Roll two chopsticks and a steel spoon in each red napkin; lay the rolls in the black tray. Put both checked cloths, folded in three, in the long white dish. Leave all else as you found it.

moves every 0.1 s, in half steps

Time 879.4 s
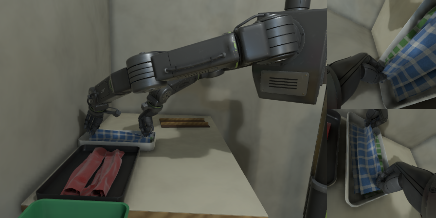C514 R485581477514599494432514572000t515540602i519547605m503543603r489542602l477544592e553513509 L430581479466594496512500401000t513465605i520457606m503458607r490462603l477460592e491513403

R503498504t498490502i499503500m500508502r500509500l500506500 L505500507t500499499i498500499m501498498r500493500l500494500
R505498507t498486503i500505500m500509502r500510500l500507500 L505500509t500508500i499493500m500491499r499485501l500489500
R505498507t498485503i500505500m500509502r500508500 L505500511t501502500m500496499r500495500l500495500
R503498508t499487502i500507500m500510501r500507500l500508500 L505500511t502507500i499488499m500492500r500493499l500493500
R503498508t500494500i500504500m500505500l500507500 L505498511t501502500i500495499m500498500r500499499l500497500
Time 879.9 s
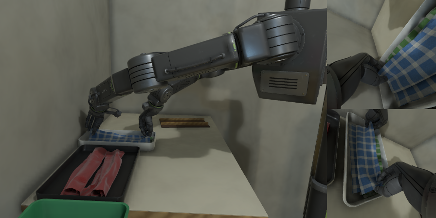C514 R485581479513599494431514571016t512525605i518553605m503554605r489553602l477552592e554513510 L430582481466594496512500401007t512470605i517451606m503451605r489451603l477450592e491514405

R503498508t500495500i500505500m500505500r500506500l500509500 L505498511t500507500i500493500m500493500r500493500l501493500
R503498510 L504496513t500503500i500498500m500497500r500496500l500495500
R503496512t500497500i500503500m500503500r500504500l500505500 L506496515t500508500i500493500m500492500r500492500l500491500
R502496514i500502500 L506494517t500507500i500494500m500493500r500493500l500492500
R504494517 L506492519
